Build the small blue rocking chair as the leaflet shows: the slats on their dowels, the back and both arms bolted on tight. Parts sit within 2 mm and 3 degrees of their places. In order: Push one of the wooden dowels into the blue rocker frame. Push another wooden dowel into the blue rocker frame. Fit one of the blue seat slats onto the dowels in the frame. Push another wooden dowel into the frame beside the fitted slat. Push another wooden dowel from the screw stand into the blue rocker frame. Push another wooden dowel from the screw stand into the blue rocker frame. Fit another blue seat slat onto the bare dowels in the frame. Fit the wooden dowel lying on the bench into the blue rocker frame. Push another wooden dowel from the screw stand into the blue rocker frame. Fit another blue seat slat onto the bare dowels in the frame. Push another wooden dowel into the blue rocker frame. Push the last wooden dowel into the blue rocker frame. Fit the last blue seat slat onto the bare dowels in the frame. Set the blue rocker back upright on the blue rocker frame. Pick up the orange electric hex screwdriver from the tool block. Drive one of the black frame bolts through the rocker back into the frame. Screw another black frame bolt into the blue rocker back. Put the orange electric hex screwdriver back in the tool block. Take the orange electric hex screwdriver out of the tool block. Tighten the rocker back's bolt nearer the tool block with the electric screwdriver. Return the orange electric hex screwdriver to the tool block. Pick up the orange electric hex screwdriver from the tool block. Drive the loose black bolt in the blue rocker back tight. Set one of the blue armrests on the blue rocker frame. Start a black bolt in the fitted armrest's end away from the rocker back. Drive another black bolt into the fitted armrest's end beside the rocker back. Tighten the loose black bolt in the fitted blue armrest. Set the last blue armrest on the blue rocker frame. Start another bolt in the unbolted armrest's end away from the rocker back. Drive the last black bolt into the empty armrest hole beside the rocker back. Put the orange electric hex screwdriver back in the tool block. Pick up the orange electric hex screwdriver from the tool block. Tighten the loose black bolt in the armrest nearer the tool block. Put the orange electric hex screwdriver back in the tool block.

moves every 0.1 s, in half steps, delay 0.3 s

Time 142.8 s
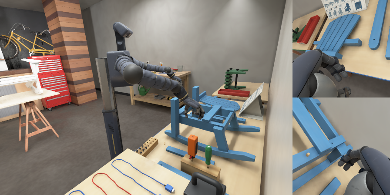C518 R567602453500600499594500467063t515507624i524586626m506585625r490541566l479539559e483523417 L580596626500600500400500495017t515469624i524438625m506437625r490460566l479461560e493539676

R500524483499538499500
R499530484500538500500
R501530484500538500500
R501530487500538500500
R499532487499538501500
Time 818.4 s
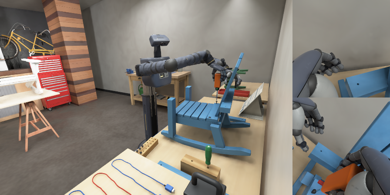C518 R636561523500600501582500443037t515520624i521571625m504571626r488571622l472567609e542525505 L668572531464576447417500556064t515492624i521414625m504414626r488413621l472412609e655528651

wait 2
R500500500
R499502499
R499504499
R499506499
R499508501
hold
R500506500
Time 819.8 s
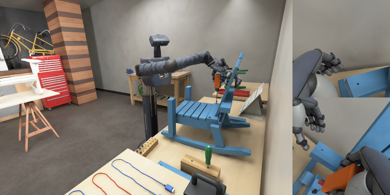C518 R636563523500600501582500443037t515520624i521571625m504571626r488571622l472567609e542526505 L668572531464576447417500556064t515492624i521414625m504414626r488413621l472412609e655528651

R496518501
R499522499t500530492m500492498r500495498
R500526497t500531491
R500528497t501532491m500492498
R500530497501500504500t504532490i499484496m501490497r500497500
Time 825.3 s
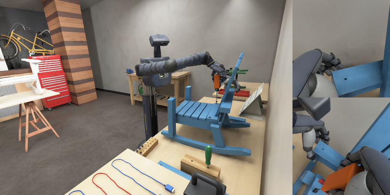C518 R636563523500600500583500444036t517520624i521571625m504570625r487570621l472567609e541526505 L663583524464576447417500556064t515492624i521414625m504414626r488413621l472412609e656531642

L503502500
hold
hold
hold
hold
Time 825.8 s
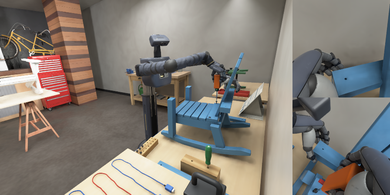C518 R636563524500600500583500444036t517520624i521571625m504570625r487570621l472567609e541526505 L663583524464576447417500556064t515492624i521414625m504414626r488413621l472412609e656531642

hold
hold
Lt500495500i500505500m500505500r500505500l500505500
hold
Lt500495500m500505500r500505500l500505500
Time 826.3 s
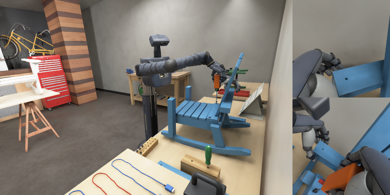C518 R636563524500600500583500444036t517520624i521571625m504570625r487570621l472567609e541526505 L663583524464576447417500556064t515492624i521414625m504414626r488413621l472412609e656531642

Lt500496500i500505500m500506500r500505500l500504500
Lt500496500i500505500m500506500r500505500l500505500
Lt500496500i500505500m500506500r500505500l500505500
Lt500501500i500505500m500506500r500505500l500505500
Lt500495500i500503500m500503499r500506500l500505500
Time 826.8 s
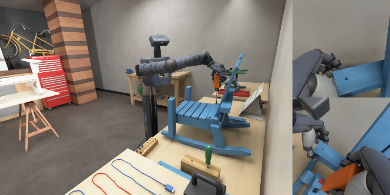C518 R636563524500600500583500444036t517520624i521571625m504570625r487570621l472567609e541526505 L663583524464576447417500556051t515487624i521421626m504421626r488420622l472419609e656531642

Lt502476496i500511498m500506498
Lt503459487i500519495m500510496
Lt504453483i500523494m500513496r500506499
L501500499t504456484r500507498
Lt504455483i499526493m500516496l500503500
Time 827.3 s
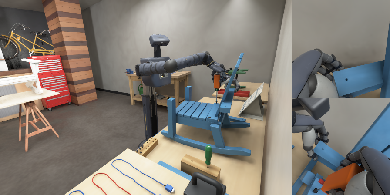C518 R636563524500600500583500444036t517520624i521571625m504570625r487570621l472567609e541526505 L663583524464576447417500556045t515485625i521425625m504424626r488427622l472426609e656531642

Lr501506499
Lt504455482i499527492m500517495
hold
hold
hold
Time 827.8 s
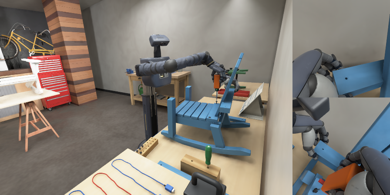C518 R636563524500600500583500444036t517520624i521571625m504570625r487570621l472567609e541526505 L663583524464576447417500556044t515483624i521424625m504424626r487432621l472429609e656531642

hold
hold
R500510497
R500514497 L503500497
R499520499
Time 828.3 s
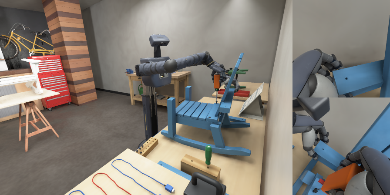C518 R636563524500600500583500444036t517520624i521571625m504570625r487570621l472567609e541526505 L663583524464576447417500556044t515483624i522424625m504424626r487432621l472429609e656531642

R500526497 L504500496
R500530497 L507500496
R501532496 L508500494
R501534496t501532490i499482495m501491498 L510500493
R500534494t501533490m501490498
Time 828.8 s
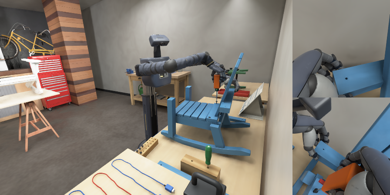C518 R636563524501600500583499444036t517520624i521571625m504570625r487570621l472567609e541527505 L663583524464576447417500556044t515483624i522424625m504424626r487432621l472429609e656531642

R500534494t501534489
Rt501535488i500481495
L510500496
hold
L510500496
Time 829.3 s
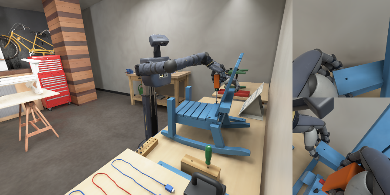C518 R636564524502600500583499444036t517520624i520571625m504570625r487569621l472567609e541527505 L663583523464576447417500556044t515483624i522425625m504424626r487432621l472429609e656531641

hold
hold
hold
hold
R500536494 L510500496
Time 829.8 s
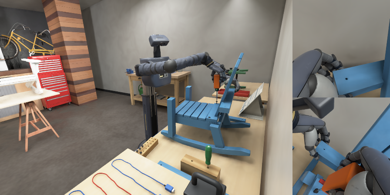C518 R636564524502600500583498444036t517520624i521571625m504570625r487570621l472567609e541527505 L663583523464576447418500557044t515483624i522425625m504424626r487432621l472429609e656531641

L511500494
Rt501534489
L514500494
hold
L513500496
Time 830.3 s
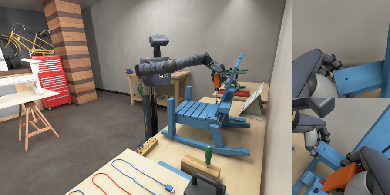C518 R636564524502600500583498444036t517520624i521571625m504570625r487570621l472567609e541527504 L664583523463576447418500557044t515483624i522425625m504425626r487432621l472429609e656531641

hold
R503538494
hold
hold
hold
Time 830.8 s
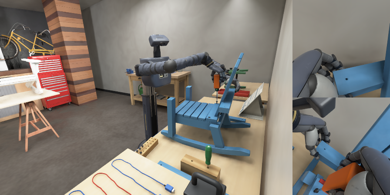C518 R636564524502600500583498444036t517520624i521571625m504570625r487570621l472567609e541527505 L664583523463576447418500557044t515484624i522425625m504425626r487433621l472429609e656531640

R500536494
hold
hold
hold
R500520494 L503500503
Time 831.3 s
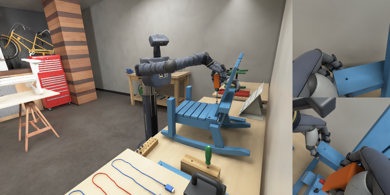C518 R636564524502600500583498444036t517520624i521571625m504570625r487570621l472567609e541527505 L664583523463576447418500557044t515484624i522425625m504425626r487433621l472429609e656531640

R500506494 L497500506
R501502496 L497500506
Rt501533490i499482495
hold
Rt501532491i500482496m500490497
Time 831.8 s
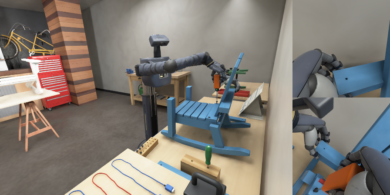C518 R636563523500600500583500444036t517520624i521571625m504571625r487570621l472567609e541526505 L664583523464576447417500556044t515483624i522425625m504424626r487433621l472429609e656532642

hold
hold
Rt501530491i499483496
Rt501529492i499484496m500491497r500497500
Rt500528492
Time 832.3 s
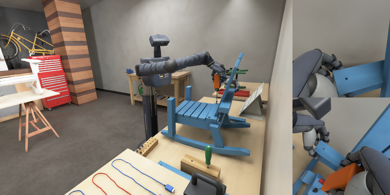C518 R636563523500600501583500444036t517520624i521571625m504571625r487570621l472567609e541526505 L663583523464576447417500556044t515483624i522425625m504424626r487433621l472429609e656532642

Rt500527492i500485496
Rr501496499
Rt500527493
R497510500 L501500499
R494514500t501529492i499484496r500496499 L504500499
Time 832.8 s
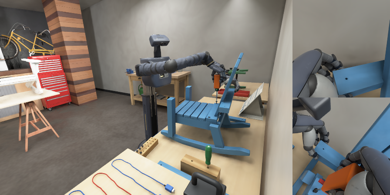C518 R636563524500600501583500444036t517520624i521571625m504571625r487570622l472567609e541526505 L663583524464576447417500556044t515483624i522425625m504424626r487433621l472429609e656532642

R494518497
R497522494t501531491
R499524493t501532491i500483496
R499526493t501533490
R499526493m500491498
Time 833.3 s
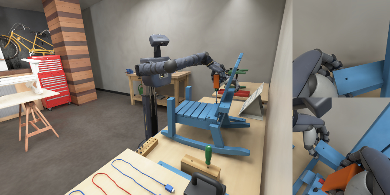C518 R635563524501600500583499444036t517519624i520571625m504570625r487569622l472567609e541527504 L663583524464576447417500556044t515483624i522425625m504424626r487433621l472429609e656532642

R500528492
hold
R501526493
R501526493e499504499
R503526492e499504499 Le500494497
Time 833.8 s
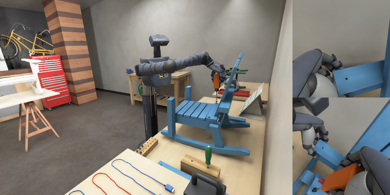C518 R635564523501600500583499444036t517520624i521571625m504570625r487569622l472567609e540527504 L663583524464576447417500556044t515483624i522425625m504424626r487433621l472429609e656532642

R503526492t501531490e499506499
R504528493
R506526494
hold
R504526496t501533490i499482495m501490497
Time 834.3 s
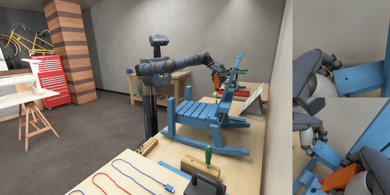C518 R635564522501600501583499444036t517520624i521571625m504570625r487570622l472567609e540526504 L663583524464576447417500556044t515483624i522425625m504424626r487433621l472429609e656531642

R504526496
R504526496
R504526496
R504526499
R504526499
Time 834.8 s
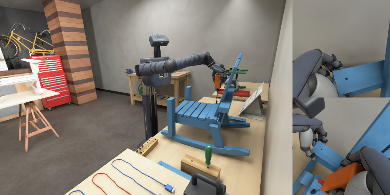C518 R636564522501600501583500444036t517520624i520571625m504571625r487570622l472567609e541526505 L663583524464576447417500556044t515483624i522425625m504424626r487433621l472429609e656531642

R504526499
R504526499
R503526500
R503526500
R501526499
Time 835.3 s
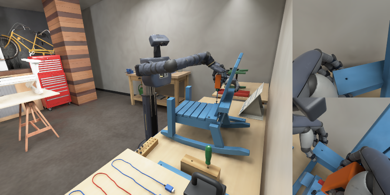C518 R637564522500600501583500444036t517520624i520571625m504571625r487570622l472567609e542526505 L663583524464576447417500556044t515483624i522425625m504424626r487433621l472429609e656531642

R501526499
R500526500
R500526500
R499526499
R497526500
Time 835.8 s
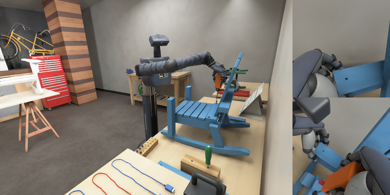C518 R638564523500600501583500444036t517520624i520571625m504571625r487570622l472567609e543526506 L663583524464576447417500556044t515483624i522425625m504424626r487433621l472429609e656531642

Li498527492m501517494r502502500
R497526497
R497526497
R496526499t501534490i500481495
R494526497 Lr501501500
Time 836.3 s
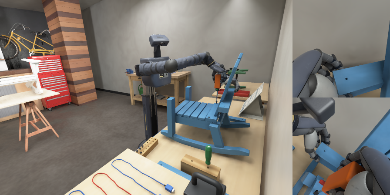C518 R637564524501600500583500444036t517520624i520571625m504570625r487569621l472567609e543526506 L663583524464576447417500556044t515483624i521425625m505424626r488433621l472429609e656531642

hold
R496526496
R496526496
R496526496t501533490i500482495
R497526494
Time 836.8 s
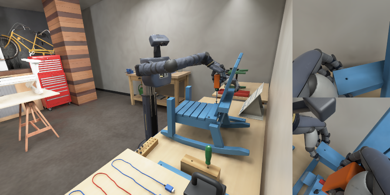C518 R636564525501600500583499444036t517520624i521571625m504570625r487569621l472567609e542526505 L663583524464576447417500556044t515483624i521425625m505424626r488433621l472429609e656531642

R496526493
R496526493
R496526493
hold
R499526493
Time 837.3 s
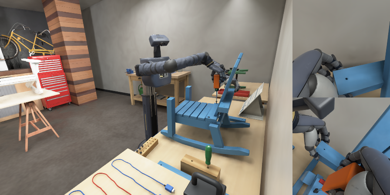C518 R635564524501600500583499444036t517520624i521571625m504570625r487569621l472567609e541526504 L663583524464576447417500556044t515483624i521425625m505424626r488433621l472429609e656531642

R499526493
R497526492
R500526492
R500526492
R501526493
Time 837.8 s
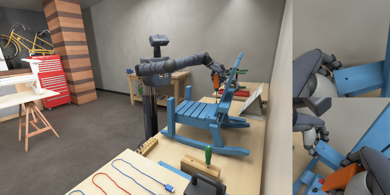C518 R635564524501600500583499444036t517520624i521571625m504570625r487569621l472567609e540527504 L663583524464576447417500556044t515483624i521425625m505424626r488433621l472429609e656531642

R500526492
R501526493
R503526492
hold
R503526494
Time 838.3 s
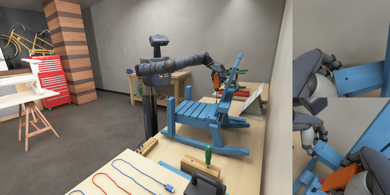C518 R635564522501600500583499444036t517520624i521571625m504570625r487569622l472567609e540527504 L663583524464576447417500556044t515483624i521425625m505424626r488433621l472429609e656531642

hold
hold
hold
hold
hold
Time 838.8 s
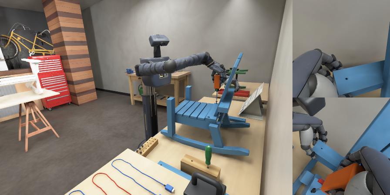C518 R635564522501600501583500444036t517520624i521571625m504570625r487570622l472567609e540527504 L663583524464576447417500556044t515483624i521425625m505424626r488433621l472429609e656531642

hold
R503514503 L501500499
R507504507
R506502506 Lt505457484i499525493m499516495r501500500
Lt504464489i498521495m499514496r501499501
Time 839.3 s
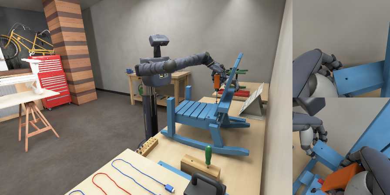C518 R635564522501600501583500444036t517520624i521571625m504570625r487570622l472567609e541527504 L663583524464576447417500556044t515483624i521425625m505424626r488433621l472429609e656531642

L500500500t504462487i498522494r501500501
Rt501532491i499483496 Lt505458485i499524493m500516495
Lt506454482i500527492m500517494r501499500
Lr501497500
Rt501530491 Lr501498500
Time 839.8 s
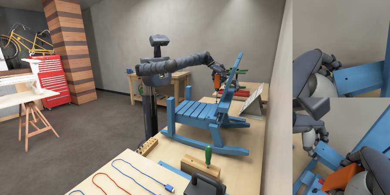C518 R636563523500600501582500443036t517520624i521571625m504570625r487570622l472567609e542526505 L663583524464576447417500557044t515483624i519425625m504424626r488432622l472429609e656531642

Rt500529492m500491497 Lr501502500
Ri500483496 Lr501503500
Rt500528492
Ri500484496 Lr501499500
hold
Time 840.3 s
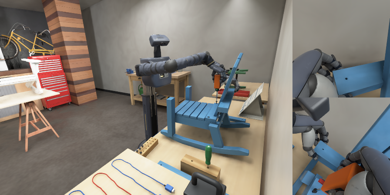C518 R636563523500600501582500443036t517520624i520571625m504571626r487570622l472567609e542526505 L663583524464576447418500557044t515483624i520425625m504424626r488432622l472429609e656531642

hold
Lr501502500
hold
hold
Lt505454482r501500500
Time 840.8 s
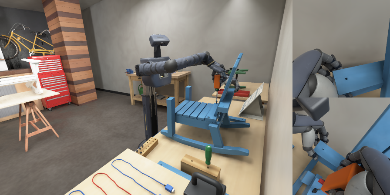C518 R636563523500600501582500443036t517520624i521571625m504571626r487570622l472567609e542526505 L663583524464576447418500557044t515483624i520425625m504424626r488432621l472429609e656531642

hold
hold
hold
hold
hold
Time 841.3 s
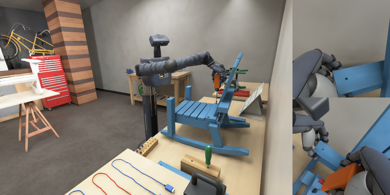C518 R636563523500600501582500443036t517520624i521571625m504571626r487570622l472567609e542526505 L663583524464576447418500557044t515483624i520425625m504424626r488432621l472429609e656531642

hold
hold
hold
hold
hold
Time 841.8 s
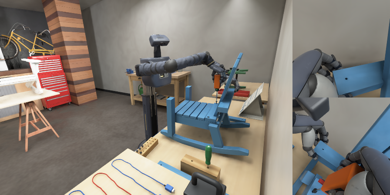C518 R636563523500600501582500443036t517520624i521571625m504571626r487570622l472567609e542526505 L663583524464576447418500557044t515483624i520425625m504424626r488432621l472429609e656531642

hold
hold
hold
hold
hold
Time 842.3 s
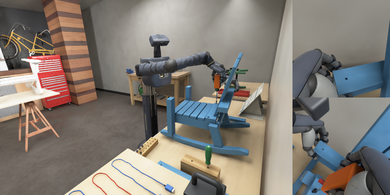C518 R636563523500600501582500443036t517520624i521571625m504571626r487570622l472567609e542526505 L663583524464576447418500557044t515483624i520425625m504424626r488432621l472429609e656531642

hold
hold
Rt499527492
R500506497
R499510493
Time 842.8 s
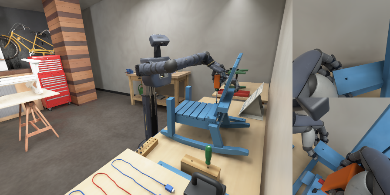C518 R636563523500600501582500443036t517520624i521571625m504571626r487570622l472567609e542526505 L663583524464576447418500557044t515483624i520425625m504424626r488432621l472429609e656531642

R497514492t500528492
R499520493t501531491i500483496 L506500497r501502500
R500524494t501532490i500482495m500490497
R501528496t501533490 L507500496
R501530496t502533490i499482495 L508500494r501500500
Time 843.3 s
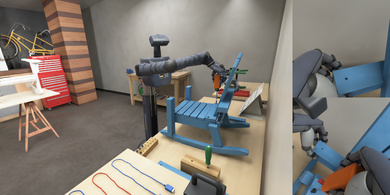C518 R635564522500600501583500444036t517520624i521571625m504570625r487570622l472567609e541527504 L663583524464576447418500557044t515483624i520425625m504424626r488432621l472429609e656531642

Rr500495499
Rt502534489
hold
hold
hold
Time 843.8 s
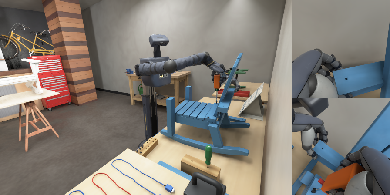C518 R635564523501600500583499444036t517520624i521571625m504570625r487569622l472567609e541527504 L663583523464576447418500557044t515483624i520425625m504424626r488432622l472429609e656531641

hold
L508500497
hold
hold
hold
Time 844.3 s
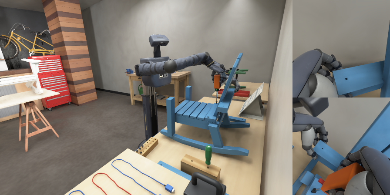C518 R635564523501600500583499444036t518520624i520571625m504570625r487569622l472567609e541527504 L663583523464576447418500557044t515483624i520425625m504424626r488432622l472429609e656531641

hold
hold
hold
hold
hold
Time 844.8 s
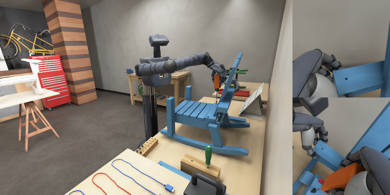C518 R635564523501600500583499444036t518520624i520571625m504570625r487569622l472567609e541527504 L663583523464576447418500557044t515483624i520425625m504424626r488432622l472429609e656531641

hold
hold
hold
hold
hold
